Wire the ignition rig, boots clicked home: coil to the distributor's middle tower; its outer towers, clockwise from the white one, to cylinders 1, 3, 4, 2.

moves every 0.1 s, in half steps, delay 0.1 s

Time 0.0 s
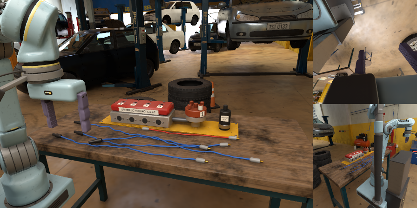C520 R445546351500600499594500467072e385505406

hold
B500496495
B500485482
B500472465
B501459450
B503451440
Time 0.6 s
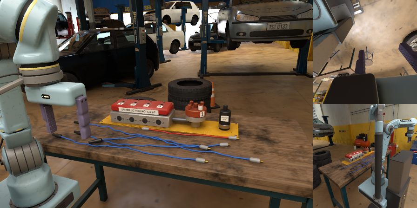C520 R449546343500600499592500460072e390505403

B505447436
B507448436
B509454442
B510463453
B507476468
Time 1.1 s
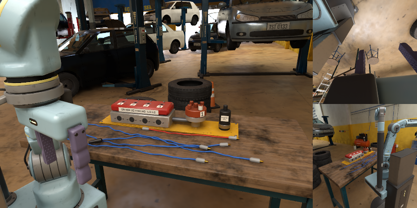C520 R459546316500600499579500439072e419505387

B503491485
hold
hold
hold
hold
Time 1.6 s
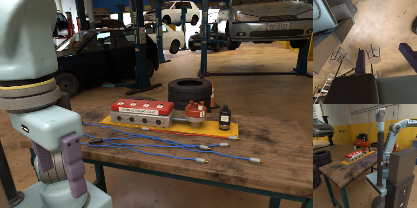C520 R459546314500600499577500437072e421505386

hold
hold
hold
R510506515496494498500
R523512531493486497495
R536518551491480497500
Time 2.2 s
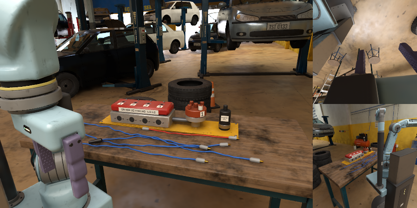C520 R460547315500600498578499438072e421504387

R546524563489476495494
R555528576488474493500
R560532580488474493497
R562536583488474493500
R561534585488474493497
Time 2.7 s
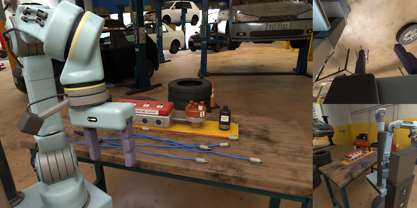C520 R476555335507599488591489460061e416502402

R561534585488474493500
R562534583488476493497
R562536583488476493500
R561536582491474494497
R562536583491474494500
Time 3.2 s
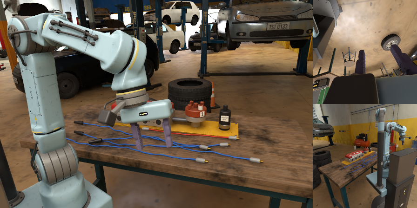C520 R493565358517596480597480485053e415502408

R562536583488474493496
R562536583488474493500
R561536582488474493497
R564536582488474493500
R562536583488474493497
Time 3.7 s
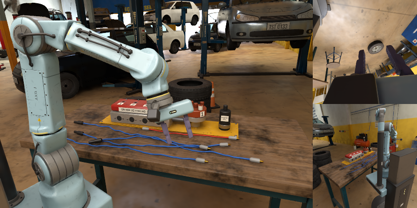C520 R511575381528593475596475512045e421503405

R561536582488474493500e553508472
R561536582490474492497
R564536582490474492500
R566538586488474493497
R563536581488474493500
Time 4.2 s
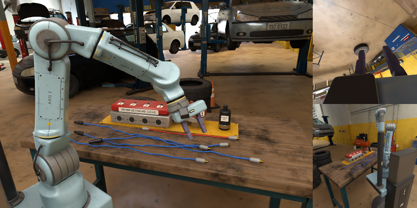C520 R527584401539588473589472536039e435505399

R563536581488474493500
R564538582488474493500
R566538581488474493500
R565538580488474493500e581540521
R565538580488474493500
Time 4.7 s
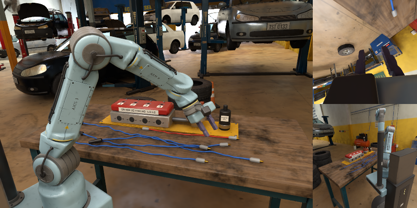C520 R545594425550583475576473559036e458513400

R565540580488474493500
R565540580488474493500
R565540580488474493500
R565540580488474493500e563558545
R565542580488474493500e560562544
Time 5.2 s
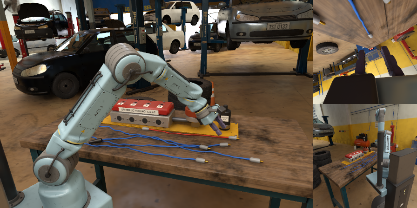C520 R563605447560578480557477579036e478527411

R565542577488474493500e554564548
R558542570488474493500e545560547
R551540560488474493500e538556540
R540534543490478492500e527544530
R527528526493484493500e517530518
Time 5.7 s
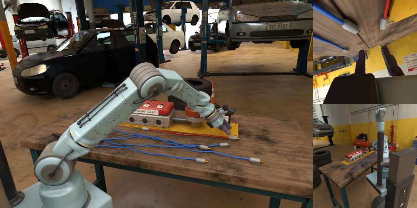C520 R580618470569572488533484593036e493546425

R512514511495490496500
R506504501
hold
hold
R507514514501504502494
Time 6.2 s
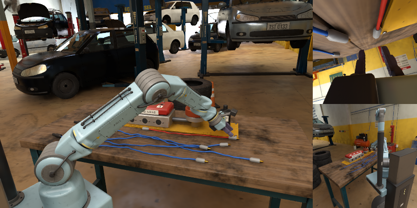C520 R583621472571570490527486595036e494548426

R514526529502508503492
R513532530
R508526519501504502500
R504524509
R503522505498502501496
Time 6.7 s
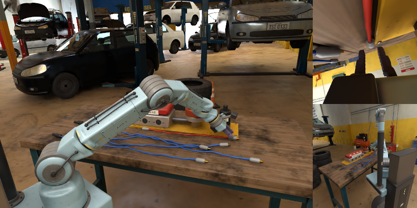C520 R585627478569572488531486594028e498556432

R500510493489500502500
R497502485483498504500
R496504483483500507500
R497506485487500506500
R501508490492500503500
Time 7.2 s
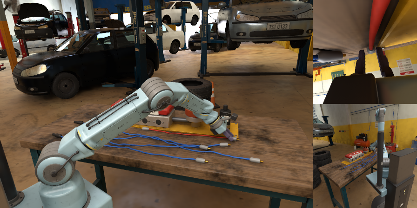C520 R585629476567572481531496595025e498557435

R499508491496500501475
R499508496
hold
hold
hold
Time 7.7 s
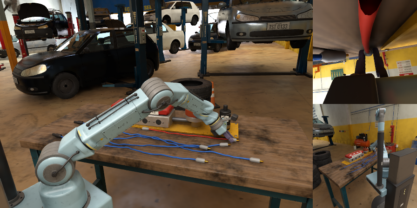C520 R585630475566572479531500595017e498557435

hold
hold
hold
R500494500508506504500
R498488501514514507500
R498480504520518508500
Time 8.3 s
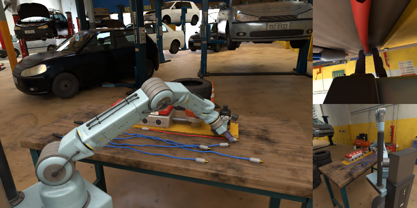C520 R585629475564574479535497594016e498557435

R499474506525522510500
R497470507528524510500
R497468509529522512500e507500481
R496466512527522511500e506502484
R497466514527524511500
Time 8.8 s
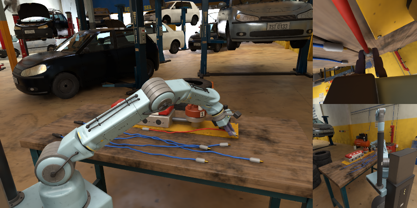C520 R584622477553584487554479581016e499557431

R497468517527524511500
R497468517527522511500
R497468517527522511500
R498470518527524511500
R496470519529524512500
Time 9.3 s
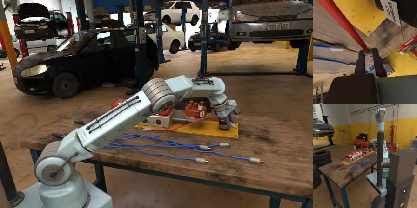C520 R583612482542591500575466557016e499557429

R496468519528522513500
R497466521527522511500
R498470523527524511500
R497470521527524511500
R497468521528522510500
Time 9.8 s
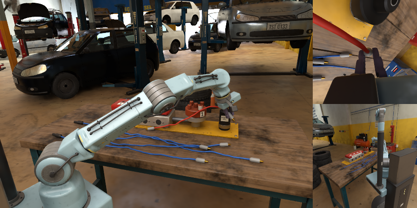C520 R582603487534593516588463529016e500558429

R498468523528522510500
R500468522527522511500
R499470524527524511500
R498470523527524511500
R499470524527522511500
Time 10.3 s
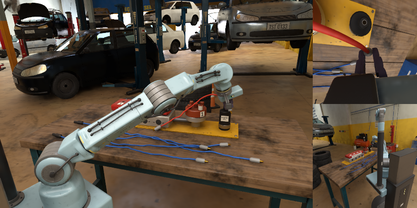C520 R581595494530589534595468499016e500558429

R500470526528522510500
R499472527528522510500
R500472526528524513500
R503474529528524513500
R504476531527522511500
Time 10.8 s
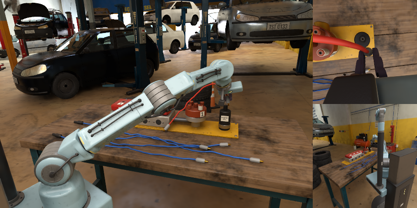C520 R582587502531581550594482471016e500559429

R504482528527522511500
R507490529528524510500e507508488
R505498523524520508500e511506483
R504500514517514508500
R503500508511508505500
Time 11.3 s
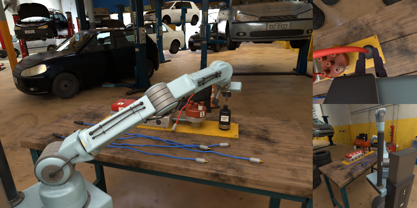C520 R583585508535571561588498452016e501560427

hold
hold
hold
R500502500
R500508500
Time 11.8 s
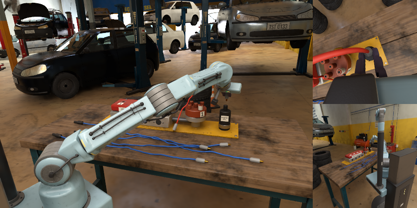C520 R583585508535570562587500451016e501560427

R498516501
R497520502502500499500
R498520501
R500514500
R498510501
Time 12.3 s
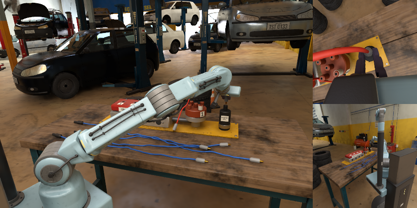C520 R583589509535570562587500451016e502561425

R498508501
R500508500
R502508499
R501506497
R502506499
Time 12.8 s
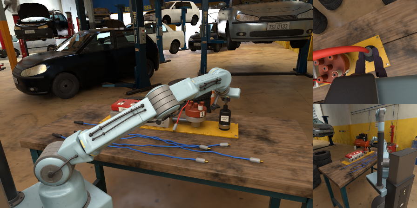C520 R583591509535570562587500451016e503561424

hold
hold
R502510499
R499516498
R502520499
R502522499
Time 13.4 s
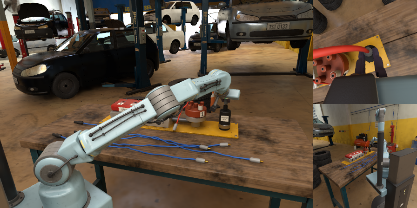C520 R583593509536569563587499451016e503561423

R502528499
R502532499
R502526499
hold
R502518499
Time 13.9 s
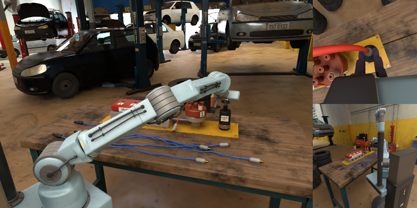C520 R583594509537568563587498451016e503562422

R502510499
R502504499
R502498499
hold
hold
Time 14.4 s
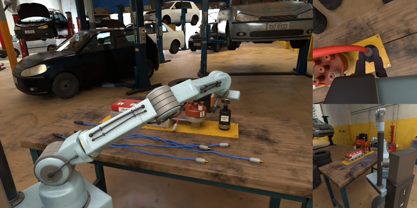C520 R583594509535570562587500451016e503562423

R501498497500502500510
R501498497500502500504
hold
hold
hold
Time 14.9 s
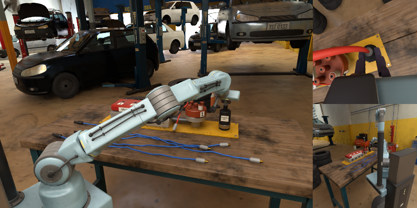C520 R583594509536570562587500450020e503561423

hold
R498498501499500498500
R497498502499500498503
R494498499
R494498494
R490492485
R484488479
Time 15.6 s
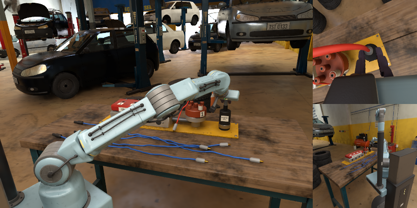C520 R582593508536570562587499450023e502559421

R475486473496500505500
R465494473493500512504
R445504474491500516500
R422514477489498517506
R406522481489498519500e473454463
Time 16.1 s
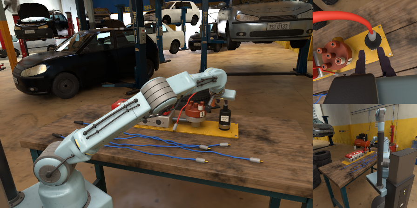C520 R573592502531575559587503450027e499551414

R399532485489500519500e472458468
R397540489488500518500e471460478
R396540495488498518504
R397542496489498519500
R396546499487500520500
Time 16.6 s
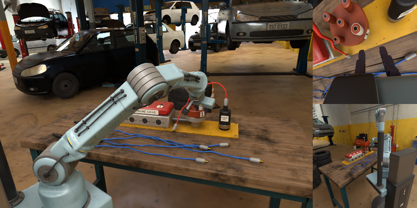C520 R543602498516585550585514450034e489538407

R398548502487500520500
R402550507489498519500
R414548511489500519500
R425546516488500518500
R448538520491500516500
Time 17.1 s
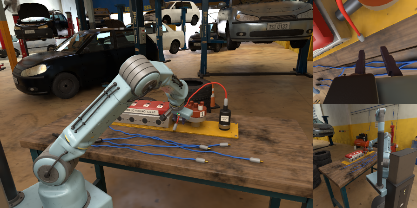C520 R519613500501591542582523448034e486534411

R473530520493500512500
R490518514496498508500
R497504507
hold
hold
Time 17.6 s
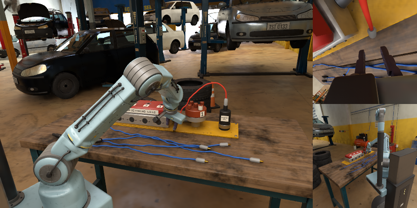C520 R512620504493593537580528447034e488537417

R514512510501498497496e513518506
R526522521502496496494
R525524524
R516516521
R510512519
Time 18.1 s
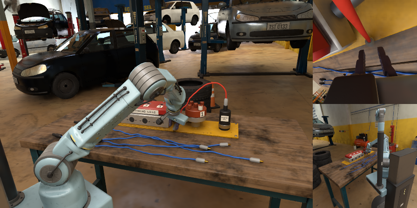C520 R516624507493593537581527448028e491542419

R509510518
hold
R501500502
R500500500500500500472
hold
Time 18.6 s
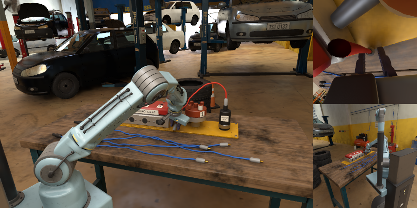C520 R518626511494592537581527448028e493545422

hold
hold
hold
hold
hold
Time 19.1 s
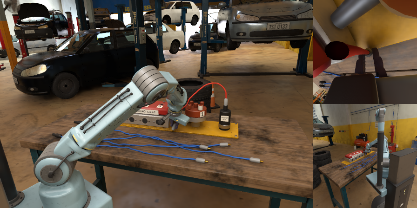C520 R518626511493592537581527448016e493545422

hold
R502482492504498495500
R502462484507496488500
R510438479511494483500
R519422482512494482500
R532408483514494481500
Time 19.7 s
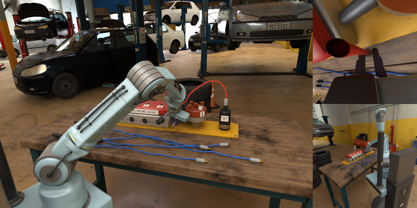C520 R519616507501590543585522453016e488537415

R541400490514494481500
R550400496515494483500e492488467
R558402505515492483500
R567416518514494481500
R572432536514494481500
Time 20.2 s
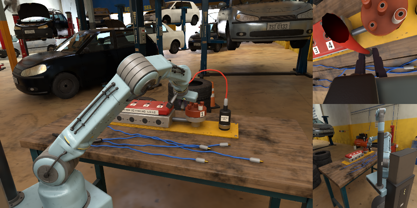C520 R531591506512584553591513460016e485533408

R564468553514494481500
R556504563514494481500
R536522555513496484500
R520526537511498488500
R506516520504498492500
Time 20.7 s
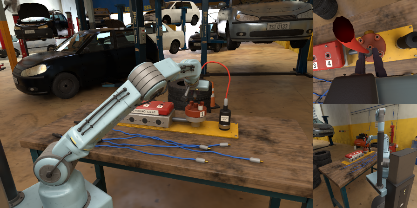C520 R547585519522573565594501466016e492542417

hold
R500502500
hold
hold
hold
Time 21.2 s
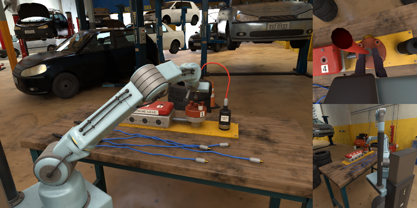C520 R547587521523572565594499467016e492543418

R500510500496500501500
R501518502491500504500
R501516502492500503500
R500512500
R502508499
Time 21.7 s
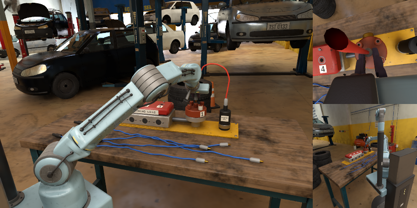C520 R547589521522575562594499467016e493544420

R502508499
R500508500
R500508500
hold
hold
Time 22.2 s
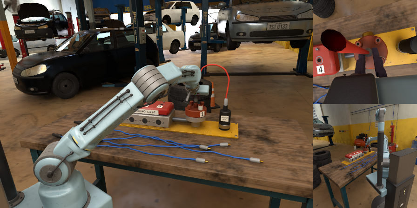C520 R547591521523575562594499467016e493544420

R502510499
R502516499
R502522499
R502524499e509512499
R502528499e512514499
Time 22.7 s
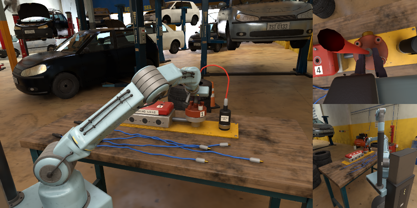C520 R547593521523574563594498467016e494545420

R503534501
hold
hold
R503520501
R503512501
R503506501
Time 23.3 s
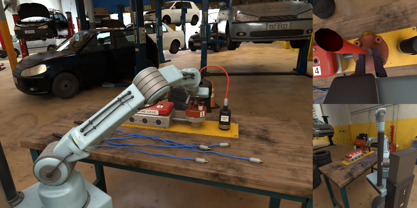C520 R547594521523574563594498467016e494545419

R502500499
hold
R500498500
hold
hold
R502498499500500500510
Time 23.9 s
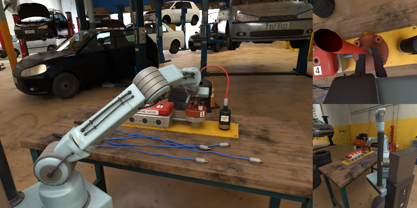C520 R547594521522575562594499467016e494545420

R502498499500500500504
hold
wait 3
R498500501
R496500501500500500504
R494500499
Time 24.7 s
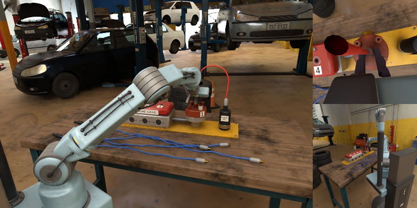C520 R547594521522575562594499467020e494545420

R496498493
R493492483
R489488476497500499500
R492490477493494497500
R494494480487488494500
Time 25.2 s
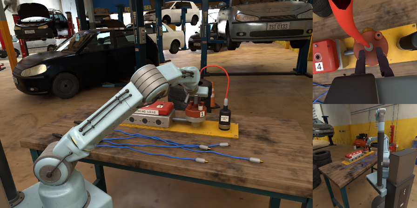C520 R545592517523576561595498468024e492542416

R495498474479484490500
R492500467473480489503
R494504458473478489500
R499510455473478489500
R498514453473480489500
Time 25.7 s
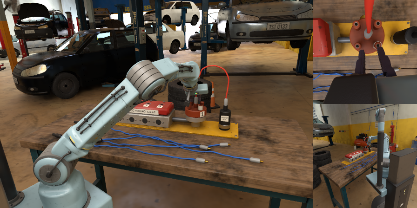C520 R544592508520586547598484487027e489538415

R499514455472480487500
R499514455472478487500
R499518455472478490500
R502520456473480489503
R502518456472480487500
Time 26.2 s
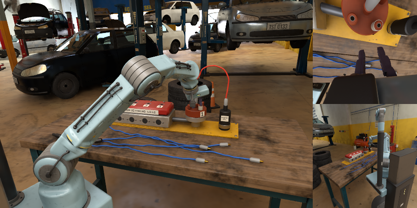C520 R543596496522593528596474512027e486535415

R502520456472478487500
R501520458473478489500e493494497
R503522457473480489500e493494497
R503522457473480489503e491490501
R501522458472478487500e491490504
